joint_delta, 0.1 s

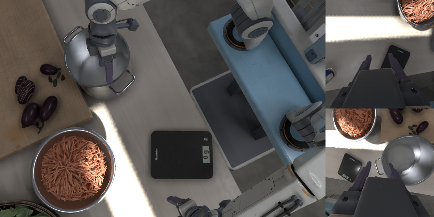R joints 10 19 92 15 60 -14, 749 -217 257, 21 19 -96, -2 -98 -20, 50. L joints 11 20 102 17 50 -19, 735 218 202, 21 -19 -96, 2 -98 19, 51. Torso joints 723. Camera 749 120 1044, -12 -20 -97, -90 44 2

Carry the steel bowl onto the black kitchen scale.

R491584421547466487495 L471582401546487507495
